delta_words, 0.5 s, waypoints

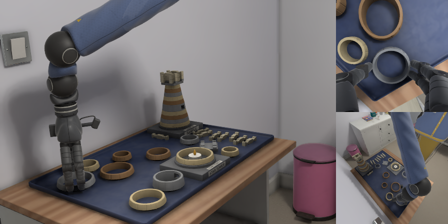R -290 480 1126, 0 100 0, 22 0 -97, 95, tips 0 -62 177, 15 56 178, -15 55 178. Base. Camera 515, -2 27 96, 100 7 0

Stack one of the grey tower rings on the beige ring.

R right 22 up 30 away 5 tipaway 0 close 15t500509500i500492500m500492500 B500500500
